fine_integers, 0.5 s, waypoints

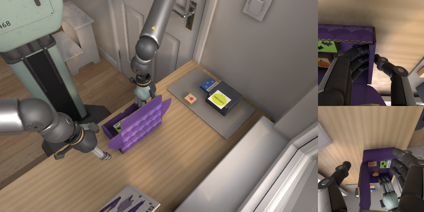R 509 -33 914, 1 31 -95, -100 3 1, 89, tips 0 -54 145, 23 53 147, 0 52 147, -23 53 147. L 463 243 829, 20 -1 -98, 4 100 0, 3, tips 0 12 144, 23 -10 146, 0 -10 146, -23 -9 146. Base. Camera 848 -104 1608, -38 41 -83, 68 73 5
50941,-3299,91435,-20146,20813,3311,8889,0,-5435,14504,2303,5295,14690,0,5223,14695,-2303,5254,14678,46264,24282,82929,514,29356,-52,334,0,1154,14410,2303,-1020,14618,0,-951,14633,-2303,-884,14617,0,0,0

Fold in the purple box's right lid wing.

46139,871,90928,-19982,20833,3168,9215,0,-5505,14502,2303,5334,14687,0,5445,14696,-2303,5429,14680,46288,24313,82925,517,29351,-25,0,0,-1682,12659,2303,561,13934,0,635,13871,-2303,698,13854,8,-20,5
